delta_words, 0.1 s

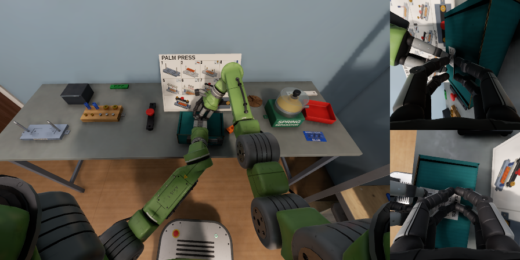R 16 581 504, -49 87 -5, -12 -1 99, 0, tips 18 -7 146, 18 6 146, -18 6 145, -18 -6 145. L 24 577 430, 6 48 87, -3 88 -48, 7, tips 19 6 145, 18 -17 146, -18 -19 147, -18 5 146. Base. Head 3 54. Camera 689, 0 81 58, 100 0 0

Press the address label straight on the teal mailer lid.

R down 1 away 1 tipaway 0 open 1t500502498i500497498m500499500r500504499 L down 1 away 2 tipaway 0 open 2t500500500i500499500m500500500r500500500 B500500500 E499500
